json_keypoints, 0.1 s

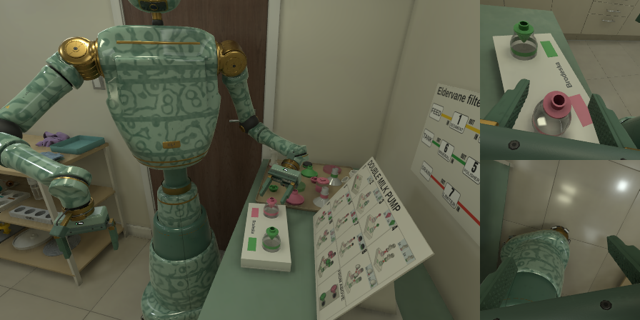R 362 -243 864, 0 0 -100, 0 -100 0, 110. L 306 321 906, 54 -70 -47, -79 -61 1, 72. Base. Camera 976 12 1366, -88 25 -40, 27 96 0
{"right": {"points": [361.9, -242.7, 983.5, 361.8, -177.7, 863.5, 361.8, -307.7, 863.5]}, "left": {"points": [241.9, 404.6, 962.5, 269.7, 292.3, 906.5, 342.7, 348.9, 905.4]}, "base": [0.0, 0.0, 0.000]}

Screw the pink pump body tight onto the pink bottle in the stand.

{"right": {"points": [361.8, -242.7, 983.5, 361.7, -177.7, 863.5, 361.7, -307.7, 863.5]}, "left": {"points": [232.4, 416.3, 970.1, 259.1, 304.2, 913.2, 332.5, 360.2, 912.2]}, "base": [0.0, -0.1, 0.000]}
